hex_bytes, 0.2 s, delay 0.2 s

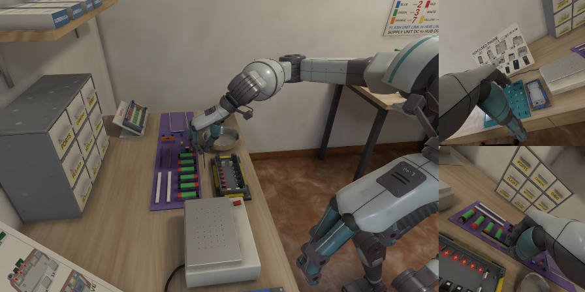R -56 538 783, -10 99 5, -99 -9 -12, 0, tips 22 48 153, 33 67 154, 9 67 154. L 193 351 245, 0 100 0, 95 0 31, 119, tips 22 14 152, 30 -130 154, 6 -130 154. Base. Camera 621, 0 56 83, 100 0 0

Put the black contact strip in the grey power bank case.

9116007BD7FA7E681BFFB800800800800800800800800800800800800800800800000800800800800800800800800800800800800
